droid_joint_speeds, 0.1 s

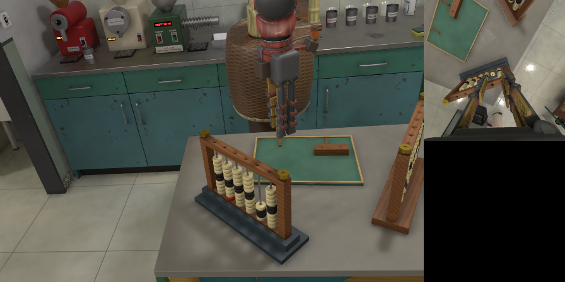R joints 2 44 13 56 1 66 62, 800 -21 329, 0 1 -100, 90 45 1, 35. Torso joints 417. Base. Camera 1549 -79 781, -83 -12 -54, -6 99 -12

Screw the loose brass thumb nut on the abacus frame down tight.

[0.00, -0.32, 0.13, 0.34, 0.00, -0.15, 0.00, 0.73, 0.000, 0.000, 0.000, 0.00]
